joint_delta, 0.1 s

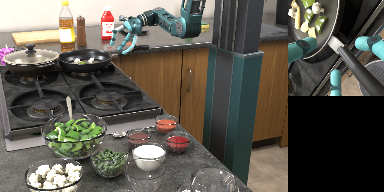R joints 93 7 91 78 -87 99, 259 -368 109, 62 -8 -78, -78 10 -62, 64, tips 0 -40 152, 35 20 152, -35 20 152. Torso joints 845. Base. Camera 1029 1269 582, -45 -81 -37, -88 48 1

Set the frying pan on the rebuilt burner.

R502500463502506463501t500500500i500500500m500500500 B500500500
